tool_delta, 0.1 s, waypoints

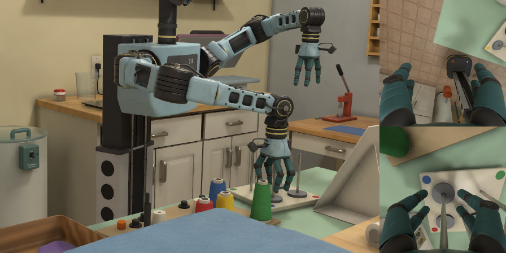R 251 457 1573, 0 100 -1, -50 1 87, 54, tips 19 -35 131, 19 35 131, -19 36 131, -19 -35 131. L 418 209 2010, 0 100 0, -49 0 -87, 112, tips 19 66 131, 19 -66 131, -19 -66 131, -19 66 131. Base. Camera 524, 1 19 98, 100 -3 0

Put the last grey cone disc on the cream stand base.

R514496421500500502501t500500500i500501500m500500500r500499500 L500501500500500500500 B500501500
